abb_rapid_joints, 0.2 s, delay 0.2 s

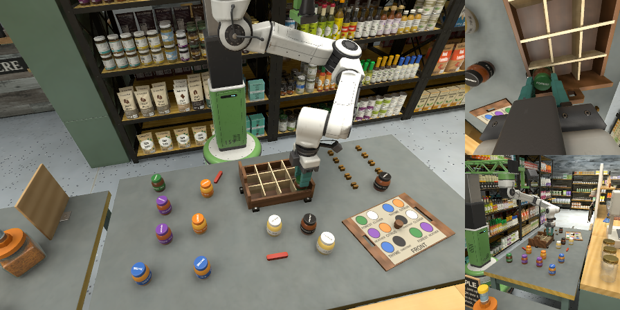R joints -78 76 105 110 -72 -81 56, 687 136 72, 0 0 -100, -100 1 0, 35. Torso joints 506. Base. Camera 1214 -148 689, -75 9 -66, 17 98 -7
MoveAbsJ [-78.5,76.0,104.9,109.7,-71.7,-81.1,55.8], vmax, fine, tool0;
g_MoveTo 34.8;
Set_torso [506.1];
Set_base [0.0,0.0,0.0];

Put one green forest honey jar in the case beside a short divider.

MoveAbsJ [-78.2,76.4,105.6,109.4,-71.9,-80.3,55.7], vmax, fine, tool0;
g_MoveTo 49.8;
Set_torso [507.0];
